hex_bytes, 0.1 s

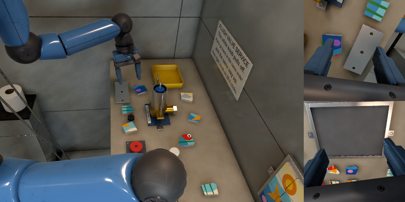R 29 524 164, 0 100 0, -29 0 96, 94. L -54 612 768, 12 99 -9, -93 8 -35, 68. Base. Camera 722, 4 69 72, 100 -6 0

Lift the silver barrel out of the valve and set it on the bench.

8008008008008008000008B07A574183C87074347A800800800
